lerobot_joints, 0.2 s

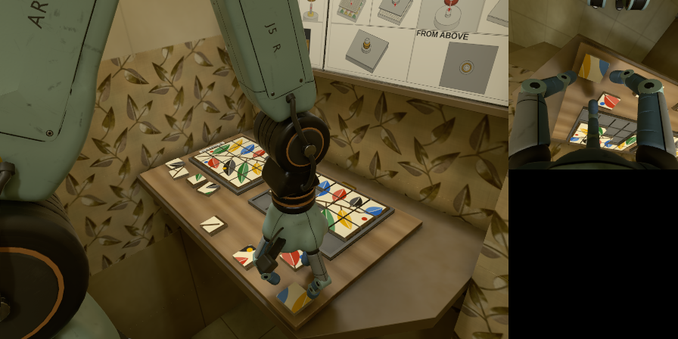R joints 20 19 141 15 12 -98, 273 -105 860, 2 0 -100, 44 90 1, 57, tips 0 -36 147, 31 18 146, -32 18 147. Torso joints 276. Base. Camera -68 -288 1294, 70 50 -51, 54 -84 -9
{"j1.pos": 19.8, "j2.pos": 18.7, "j3.pos": 141.2, "j4.pos": 15.3, "j5.pos": 11.9, "j6.pos": -98.2, "grip.pos": 40, "thumb_x.pos": 0.0, "thumb_y.pos": -36.4, "thumb_z.pos": 146.7, "index_x.pos": 31.4, "index_y.pos": 18.0, "index_z.pos": 146.3, "middle_x.pos": -31.9, "middle_y.pos": 18.3, "middle_z.pos": 146.9, "t1.pos": 275.7, "forward.pos": 0.0, "left.pos": 0.0, "turn_left.pos": 0.0}

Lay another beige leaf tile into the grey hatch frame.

{"j1.pos": 19.9, "j2.pos": 19.9, "j3.pos": 142.6, "j4.pos": 15.4, "j5.pos": 10.2, "j6.pos": -105.0, "grip.pos": 40, "thumb_x.pos": 0.0, "thumb_y.pos": -36.4, "thumb_z.pos": 146.6, "index_x.pos": 31.8, "index_y.pos": 18.3, "index_z.pos": 146.8, "middle_x.pos": -31.7, "middle_y.pos": 18.1, "middle_z.pos": 146.9, "t1.pos": 275.7, "forward.pos": -0.1, "left.pos": 0.0, "turn_left.pos": 0.0}
